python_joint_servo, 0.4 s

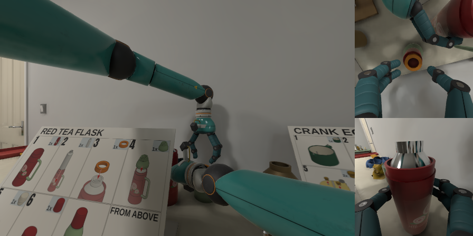R joints 75 -4 -72 53 73 -2 78, 480 366 117, 31 93 -20, 95 -31 1, 70, tips 0 -47 145, 12 40 146, -12 40 146. L joints 102 54 -102 64 -67 76 115, 582 280 145, -1 -1 -100, 0 100 -1, 55, tips 0 37 145, 12 -35 146, -12 -35 146. Torso joints 483. Base. Head 41 0. Camera 176 59 291, 75 66 0, 66 -75 0
right.servo_j([1.306, -0.077, -1.254, 0.927, 1.283, -0.041, 1.361])
right.gripper.move(0.070)
right.move_thumb(0.000, -0.047, 0.145)
right.move_index(0.012, 0.040, 0.146)
right.move_middle(-0.012, 0.040, 0.146)
left.servo_j([1.786, 0.947, -1.775, 1.115, -1.162, 1.328, 2.012])
left.gripper.move(0.055)
left.move_thumb(0.000, 0.037, 0.145)
left.move_index(0.012, -0.035, 0.146)
left.move_middle(-0.012, -0.035, 0.146)
torso.move(0.483)
base.move(0.000, 0.000, 0.000)
head.move(0.715, 0.001)

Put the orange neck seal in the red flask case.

right.servo_j([1.309, -0.077, -1.260, 0.924, 1.287, -0.039, 1.362])
right.gripper.move(0.055)
right.move_thumb(0.000, -0.015, 0.140)
right.move_index(0.012, 0.015, 0.140)
right.move_middle(-0.012, 0.015, 0.140)
left.servo_j([1.775, 0.945, -1.776, 1.116, -1.167, 1.313, 2.012])
left.move_thumb(0.000, 0.037, 0.146)
left.move_index(0.012, -0.036, 0.146)
left.move_middle(-0.012, -0.036, 0.146)
head.move(0.715, 0.000)
